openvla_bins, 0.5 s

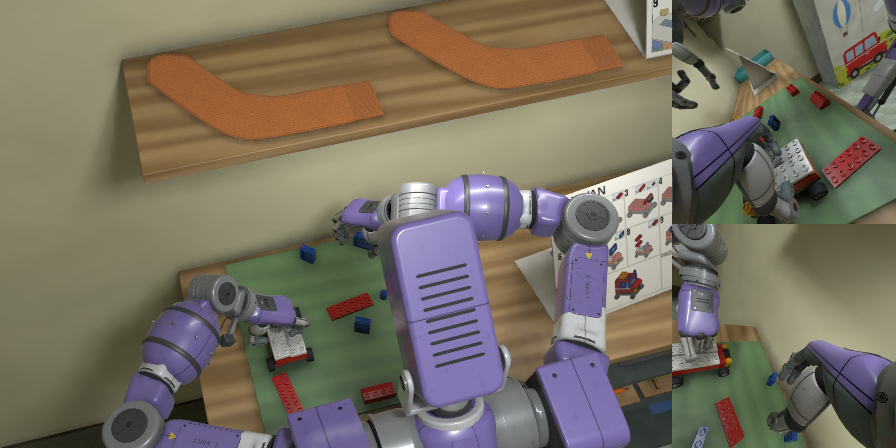R 43 40 1681, -2 57 82, -83 -47 31, 48, tips 15 16 124, 24 78 125, 7 81 125, -10 40 66. L -113 227 1699, 1 61 79, -95 24 -18, 25, tips 16 -19 107, 16 -75 108, 6 -43 74, -10 -40 66. Base. Camera 2361, 0 -59 -81

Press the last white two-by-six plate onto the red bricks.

62 185 111 131 168 187 83 129 140 126 127 123 127 128 123 127 128 129 127 90 80 146 131 92 81 68 128 128 128 128 128 128 128 128 128 128 128 128 128 128 128
